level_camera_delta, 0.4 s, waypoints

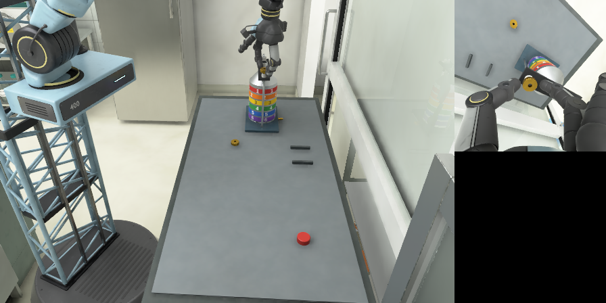R 124 521 1267, -5 99 11, -42 -12 90, 37, tips 0 -31 176, 30 124 157, 0 29 178, -30 125 157. Base. Camera 787, -1 57 82, 100 1 0

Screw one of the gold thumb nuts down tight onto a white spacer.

R501501499501406501501i500500500m500500500r500499500 B500500500
